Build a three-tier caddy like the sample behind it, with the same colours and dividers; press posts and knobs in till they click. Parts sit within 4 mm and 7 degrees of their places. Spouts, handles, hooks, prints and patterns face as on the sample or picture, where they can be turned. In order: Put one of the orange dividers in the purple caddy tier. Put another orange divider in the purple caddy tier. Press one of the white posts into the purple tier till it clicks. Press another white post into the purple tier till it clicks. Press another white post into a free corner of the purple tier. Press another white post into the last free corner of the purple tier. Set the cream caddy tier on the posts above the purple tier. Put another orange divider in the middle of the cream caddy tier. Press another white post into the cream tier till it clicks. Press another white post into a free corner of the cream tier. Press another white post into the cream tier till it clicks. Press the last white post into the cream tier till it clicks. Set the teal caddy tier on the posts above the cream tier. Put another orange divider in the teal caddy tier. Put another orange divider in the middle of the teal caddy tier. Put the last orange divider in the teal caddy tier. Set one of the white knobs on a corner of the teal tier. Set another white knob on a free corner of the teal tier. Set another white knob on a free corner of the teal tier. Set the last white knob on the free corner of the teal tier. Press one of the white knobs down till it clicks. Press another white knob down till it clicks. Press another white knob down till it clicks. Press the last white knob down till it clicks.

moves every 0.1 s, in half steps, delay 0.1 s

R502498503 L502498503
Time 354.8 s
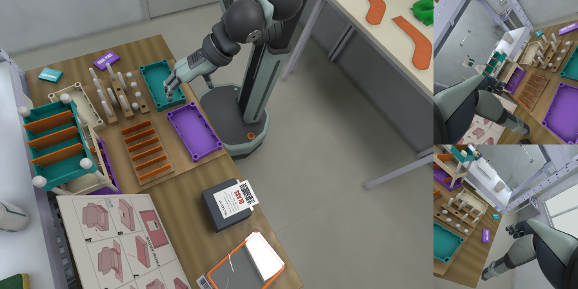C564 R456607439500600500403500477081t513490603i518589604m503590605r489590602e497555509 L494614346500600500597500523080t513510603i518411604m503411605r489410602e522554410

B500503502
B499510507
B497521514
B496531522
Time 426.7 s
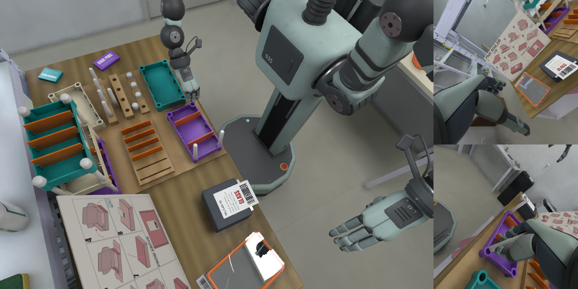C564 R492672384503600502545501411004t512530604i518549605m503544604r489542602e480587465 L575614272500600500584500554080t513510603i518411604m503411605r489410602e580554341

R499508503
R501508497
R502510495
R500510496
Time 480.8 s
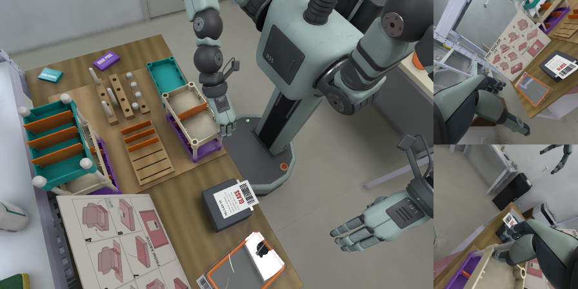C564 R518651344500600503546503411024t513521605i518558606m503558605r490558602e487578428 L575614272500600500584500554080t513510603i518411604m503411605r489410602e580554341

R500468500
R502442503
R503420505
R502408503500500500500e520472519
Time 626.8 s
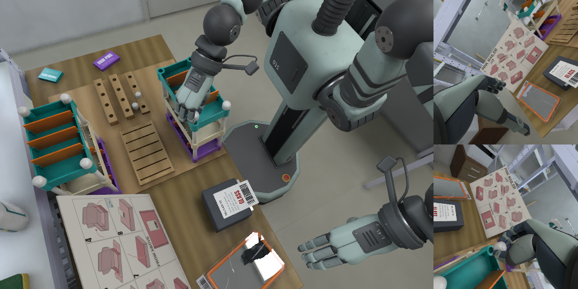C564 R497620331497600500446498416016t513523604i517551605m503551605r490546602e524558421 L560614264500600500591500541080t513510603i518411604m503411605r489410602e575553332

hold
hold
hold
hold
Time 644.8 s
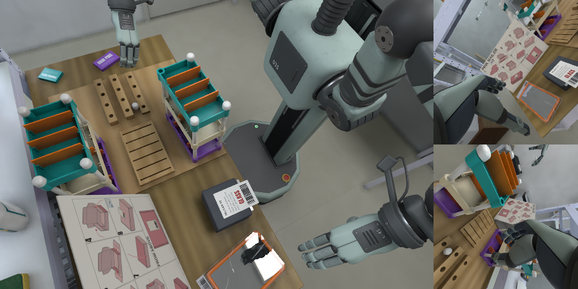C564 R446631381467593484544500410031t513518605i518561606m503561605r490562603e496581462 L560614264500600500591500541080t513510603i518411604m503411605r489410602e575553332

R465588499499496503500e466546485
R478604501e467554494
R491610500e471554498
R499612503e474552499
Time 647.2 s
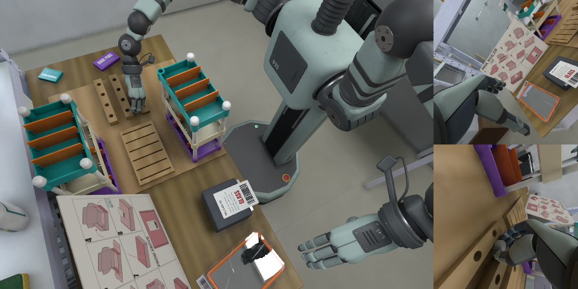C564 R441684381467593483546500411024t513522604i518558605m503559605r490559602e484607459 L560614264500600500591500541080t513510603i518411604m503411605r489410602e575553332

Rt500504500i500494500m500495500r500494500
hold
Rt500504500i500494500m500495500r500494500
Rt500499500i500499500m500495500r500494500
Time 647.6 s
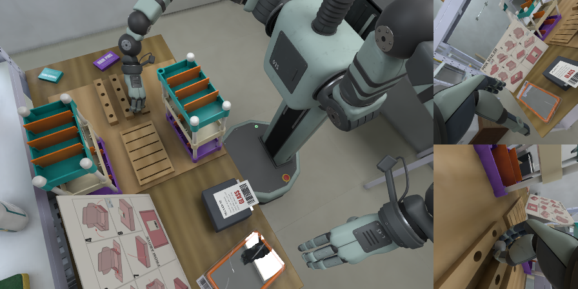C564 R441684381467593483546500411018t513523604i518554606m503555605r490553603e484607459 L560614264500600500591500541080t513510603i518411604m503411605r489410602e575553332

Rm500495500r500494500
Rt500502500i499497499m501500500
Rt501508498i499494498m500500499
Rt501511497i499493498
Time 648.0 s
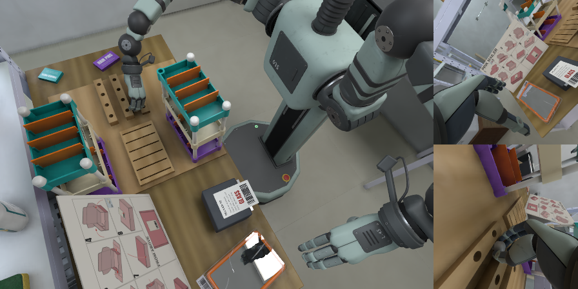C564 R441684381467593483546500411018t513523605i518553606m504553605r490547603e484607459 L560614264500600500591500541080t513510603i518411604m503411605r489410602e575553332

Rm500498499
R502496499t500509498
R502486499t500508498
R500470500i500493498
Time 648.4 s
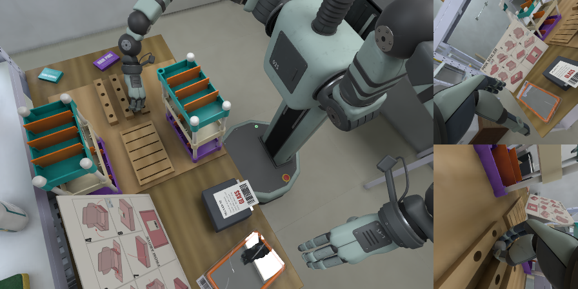C564 R441684381467593483546500411016t513524604i517553606m503553605r490547603e484606459 L560614264500600500591500541080t513510603i518411604m503411605r489410602e575553332

R501444502
R501420502
R503400501
R503392501e519454505
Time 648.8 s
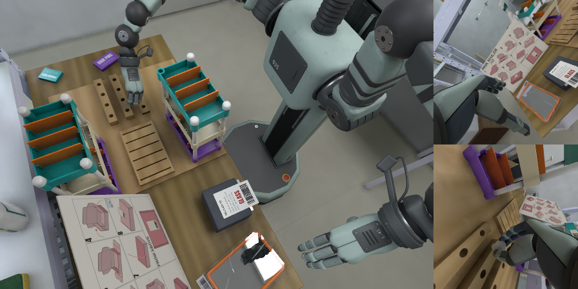C564 R441671381467593483546500411016t512524604i518553606m503553605r490547603e487598460 L560614264500600500591500541080t513510603i518411604m503411605r489410602e575553332

R506388499e520456503
R510390497e521456500
R524390493e523454501
R536396491
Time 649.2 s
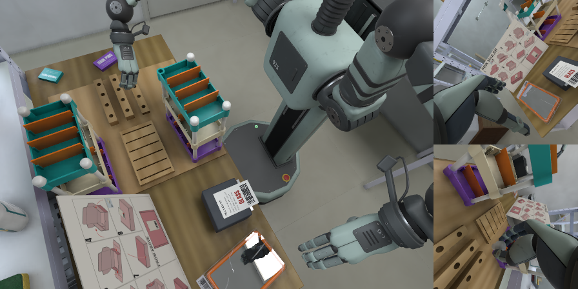C564 R443648380467593483546500411016t512524604i518553606m503553605r490547603e492588462 L560614264500600500591500541080t513510603i518411604m503411605r489410602e576553332

R552402487498500501500
R564410483
R574418481498500501500
R580426478497500502500
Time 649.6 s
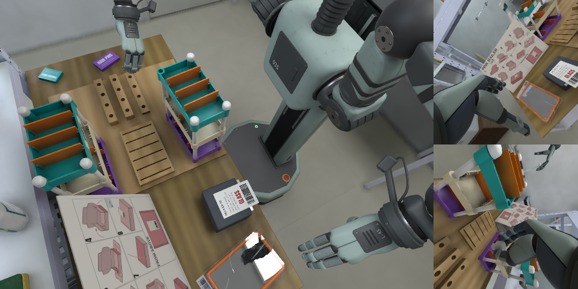C564 R454628377466592482546499411016t512524604i518553606m503553605r490547603e498579465 L560614264500600500591500541080t513510603i518411604m503411605r489410602e575553332

R576436480
R566448483498498501500
R550476488498498501500
R535504492
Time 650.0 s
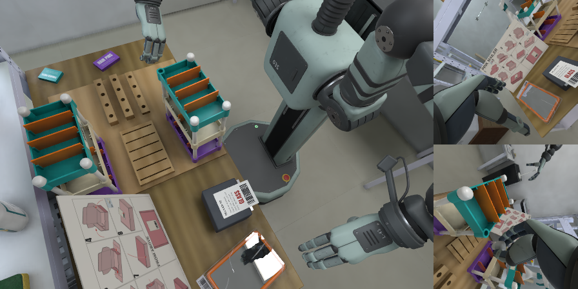C564 R470616373465591480546499411016t512524604i518553606m503553605r490547603e503575467 L560614264500600500591500541080t513510603i518411604m503411605r489410602e575554332

R517522497
R507524501499500498500
R503516501
hold
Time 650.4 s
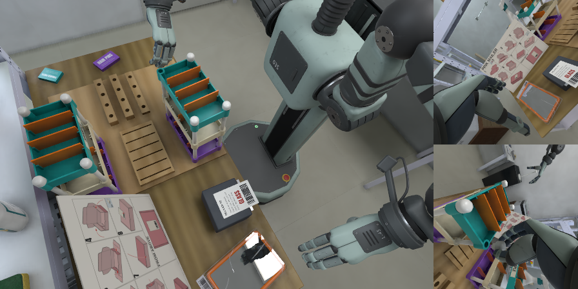C564 R472620372465592480546498411016t512524604i518553606m503553605r490547603e502576468 L560614264500600500591500541080t513510603i518411604m503411605r489410602e575554332

hold
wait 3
R501500502
Rt502508498
hold
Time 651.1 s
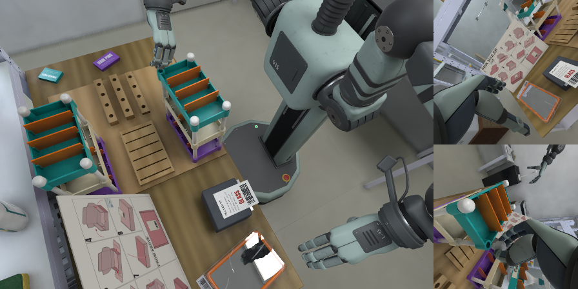C564 R472620372465592480546498411016t513524604i518553606m503553605r490547603e502576468 L560614264500600500591500541080t513510603i518411604m503411605r489410602e575554332

hold
R502500503
R504502507499500498500
R505506509500500496500
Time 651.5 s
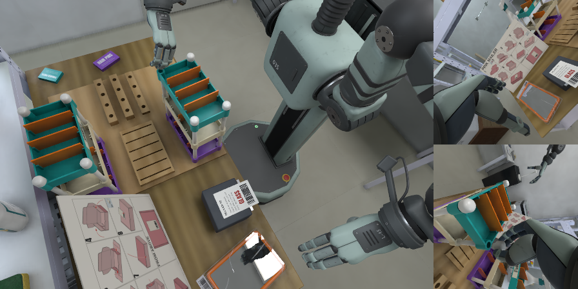C564 R472620373466592479546497411016t513524604i518553606m503553605r490547603e502577468 L560614264500600500591500541080t513510603i518411604m503411605r489410602e575554332

R505506509499500494500
R504506507499500494500
R503506501
R501508493
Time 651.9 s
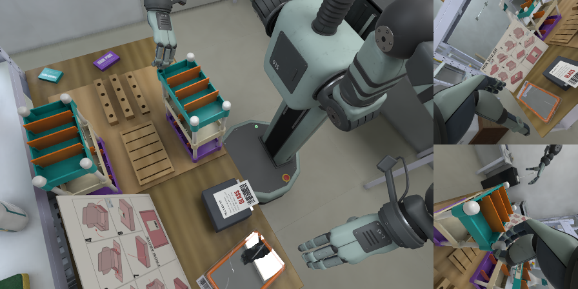C564 R473622374469593479546495411016t513524604i518553606m503553605r490547603e502578469 L560614264500600500591500541080t513510603i518411604m503411605r489410602e575554332

R500506491
R499506494
R499508498
R500510500
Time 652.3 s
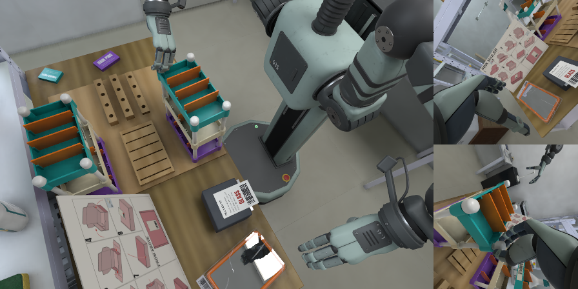C564 R472624372469593479546495411016t513524604i518552606m503553605r490547603e501578468 L560614264500600500591500541080t513510603i518411604m503411605r489410602e575554332

R503510501t500508498e491510500
R503510501
R503508501
hold
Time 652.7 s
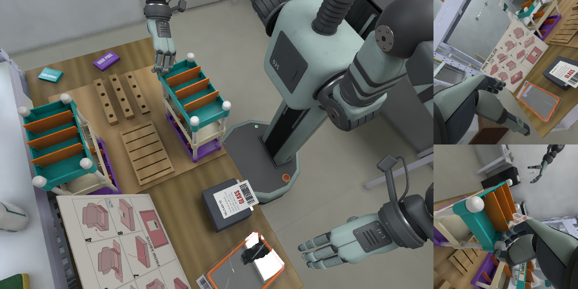C564 R472626372469593479546495411016t512524604i518552606m503553605r490547603e500580468 L560614264500600500591500541080t513510603i518411604m503411605r489410602e575553332

hold
Rt501510498i500493498
Rm500497499
Rt501505499i500497499m500499499
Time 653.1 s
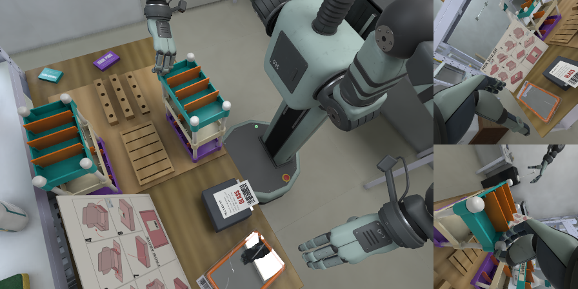C564 R472626372469593479546495411016t512524604i518552606m503553605r490547603e500580468 L560614264500600500591500541080t513510603i518411604m503411605r489410602e575553331

Rt500499500i499500500m500501500
Ri500501500r500501500
Rt500499500i500501500m500501500
R501502502t500499500i500501500m500501500r500502500
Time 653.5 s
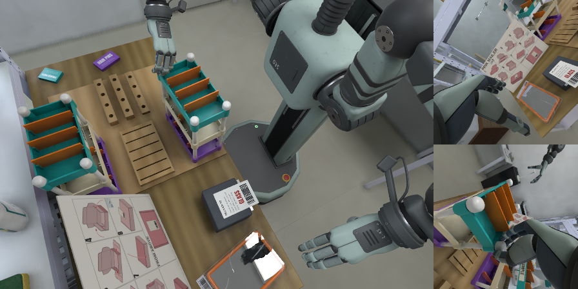C564 R472626372469593479546495411019t512522604i518554606m503554605r490547603e499580468 L560614264500600500591500541080t513510603i518411604m503411605r489410602e575553331

Rt500499500i500502500m500502500r500503500
Rt500496500i500504500m500504500r500505500
hold
Rt501498500i500504500m500503500r500505500
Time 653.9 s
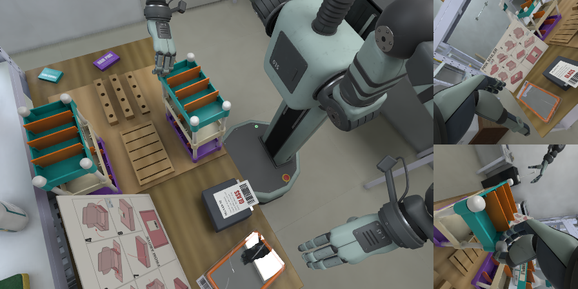C564 R472626372469593479546495411025t512519604i518557606m503557605r490552602e499580468 L560614264500600500591500541080t513510603i518411604m503411605r489410602e575553331

Rt501500500m500502500r500506500
Rr500507500
hold
R501490502
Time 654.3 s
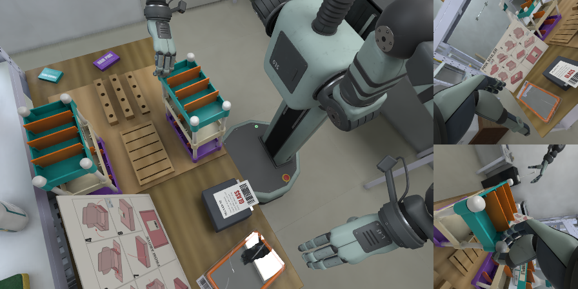C564 R472626372469593479546495411027t512519604i518559606m503559605r490559603e499580468 L560614264500600500591500541080t513510603i518411604m503411605r489410602e575553332

R501478502
R502460499
R502444499
R501448502501500497500
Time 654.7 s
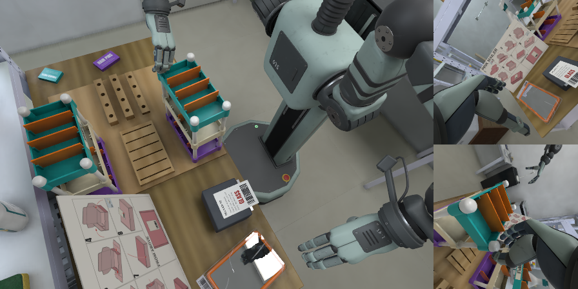C564 R472619372469593479546495411027t512519604i518559606m503559605r490560603e501577467 L560614264500600500591500541080t513510603i518411604m503411605r489410602e575553332

R501468502501500493500
R497484502500498484500
R494492501500498472500
R492494502499496466500
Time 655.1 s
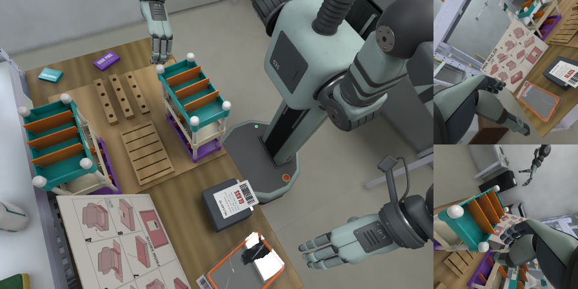C564 R472614372481596479546490412027t512519604i518559606m503559605r490560603e501577465 L560614264500600500591500541080t513510603i518411604m503411605r489410602e575553331

R493494499500496463500
R494494501501496465500
R497496502501496465500
R497498502500496472500
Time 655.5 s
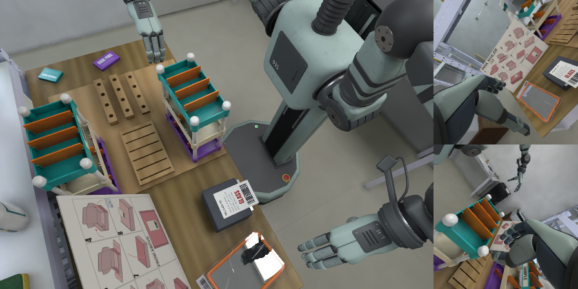C564 R471613372510597479544477413027t512519604i518559606m503559605r490560603e496581460 L560614264500600500591500541080t513510603i518411604m503411605r489410602e575553332

R498502501501498481500
R500508500500500491500
R501518502500500496500
R502516503
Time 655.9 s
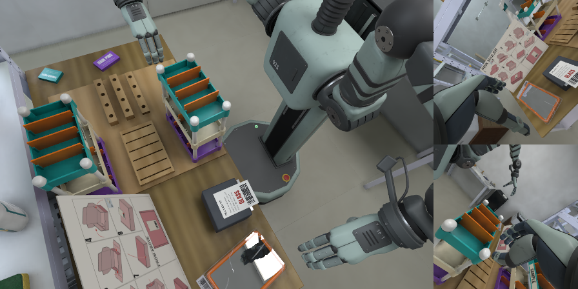C564 R471616372517596480543474414027t512519604i518559606m503559605r490560603e494583459 L560614264500600500591500541080t513510603i518411604m503411605r489410602e575553332

hold
R503502501
hold
hold
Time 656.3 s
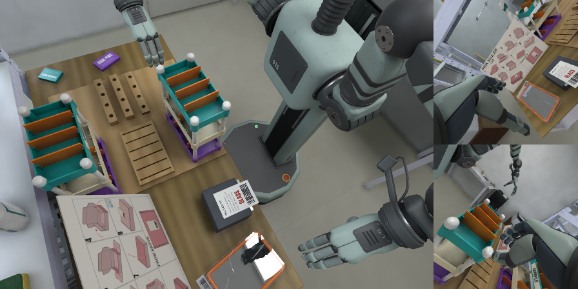C564 R471617372517596480543474414027t512519604i518559606m503559605r490560603e493584459 L560614264500600500591500541080t513510603i518411604m503411605r489410602e575553332

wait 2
Ri500501500
Rt515507500i500511500m500505502r500501500
Rt535523492i502531496m500524503r499512501
Rt543540479i504551484m500545498r498533499
Rt529551466i504548478m500555486r497546491
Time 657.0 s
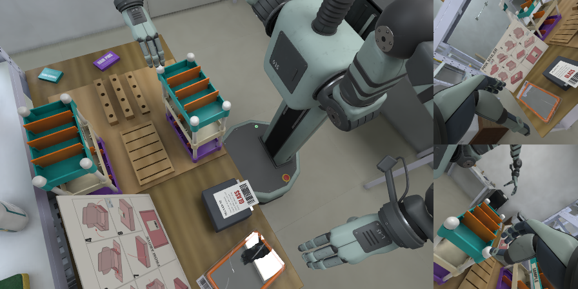C564 R471617372517597480543474414035t545537599i520589603m503582609r489573604e493584459 L560614264500600500591500541080t513510603i518411604m503411605r489410602e575553332

Rt503550463i502528483m501542482r497543484
Rt489533475i501510491m501523485r498530481
Rt493514488r499515488
Rt498499502i497490509m500494504r500505495
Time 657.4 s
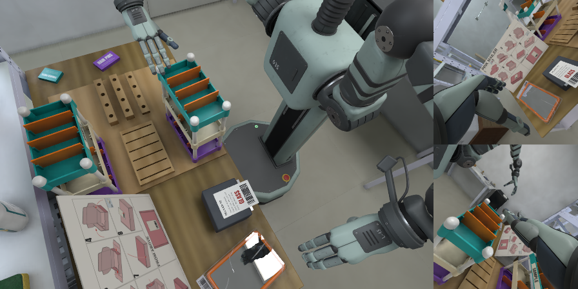C564 R471617372517597480543474414023t552584563i522617586m504623592r486616588e493584459 L560614264500600500591500541080t513510603i518411604m503411605r489410602e575553332

Rt497488508i492465521m499460515r500482510
Rt488476512i492440521m500424499r503439512
Rt478466507i495439511m501426471r506419483
Rt472463497i500455500m502454460r506437462
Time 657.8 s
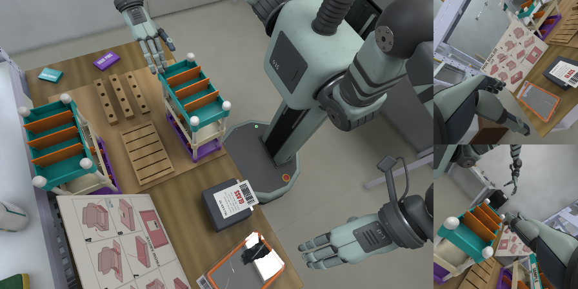C564 R471617372517597480543474414000t543570574i514574608m503566602r487580600e493584459 L560614264500600500591500541080t513510603i518411604m503411605r489410602e575553332

Rt479474495i501478497m501484473
Rt489486495m501497491
Ri500495499m500499494r500499494
R503500501t498498499i500497499r500500495
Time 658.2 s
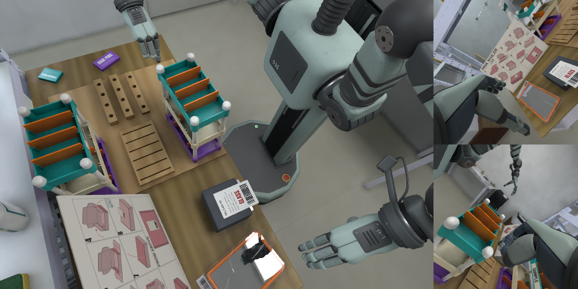C564 R471617372517597480543474414000t520539569i514542605m505537566r492533559e493584459 L560614264500600500591500541080t513510603i518411604m503411605r489410602e575553332

R503512501t499499499
R503522498t499499499i500499500
R502522499t499499499
R503518501
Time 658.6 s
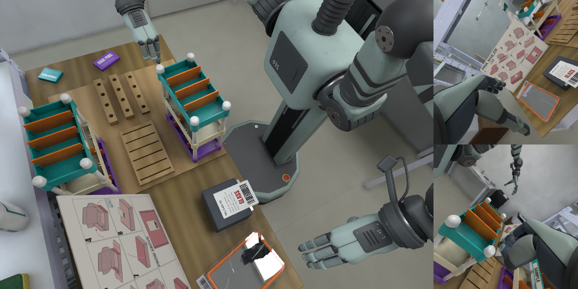C564 R471620372517597480543474413000t519538568i514541605m505537562r492534556e493585459 L560614264500600500591500541080t513510603i518411604m503411605r489410602e575553332

R502518503
R502520503
R501520502
R499528503
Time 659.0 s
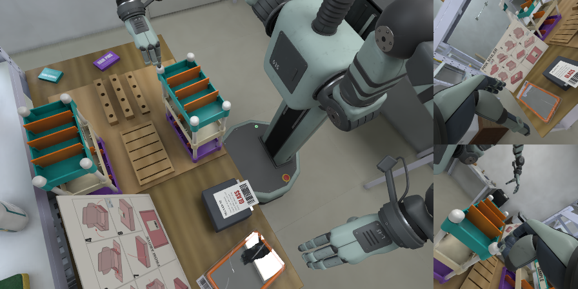C564 R471623372516596479544474414000t518537568i514540605m505537562r492534556e492586460 L560614264500600500591500541080t513510603i518411604m503411605r489410602e575553332

R499536503502500499500
R499540503i500501500
R499542503
Ri500502501
